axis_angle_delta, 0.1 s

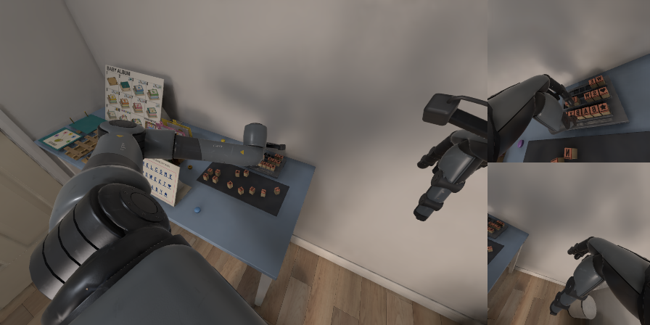R 441 -53 382, 0 0 -100, 100 0 0, 96, tips 17 -13 122, 29 106 123, 6 107 125, -18 107 121. L 589 373 69, 2 0 -100, -83 -55 -2, 10, tips 17 -29 123, 25 -65 125, 6 -44 67, -13 -42 59. Camera 112 53 621, 53 45 -72, 65 -76 0

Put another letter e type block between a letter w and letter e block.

right position: 0.0 0.0 0.0
left position: -2.3 -0.4 0.4; rotation: -0.02 0.03 1.00 9.0; gripper: 1.2; thumb: 0.1 0.1 0.0; index: 0.0 0.0 0.0; middle: 0.0 0.0 0.5; ring: 0.0 0.1 0.5
